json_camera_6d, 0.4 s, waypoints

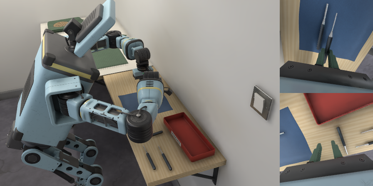R 62 108 1381, 5 83 56, 22 53 -82, 32. L 22 -36 1640, 4 83 55, -95 20 -23, 13. Base. Camera 936, -5 -83 -55
{"right": {"position": [0.062, 0.108, 1.381], "rotation": [0.974, -0.162, 0.157, 0.220, 0.534, -0.816], "gripper": 0.032}, "left": {"position": [0.022, -0.036, 1.640], "rotation": [0.305, 0.512, -0.803, -0.951, 0.203, -0.232], "gripper": 0.013}, "base": [0.000, 0.000, 0.000]}

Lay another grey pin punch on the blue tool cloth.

{"right": {"position": [0.063, 0.152, 1.339], "rotation": [0.914, -0.261, 0.311, 0.403, 0.487, -0.775], "gripper": 0.032}, "left": {"position": [0.026, -0.022, 1.636], "rotation": [0.296, 0.513, -0.806, -0.954, 0.201, -0.222], "gripper": 0.011}, "base": [0.000, 0.000, 0.000]}
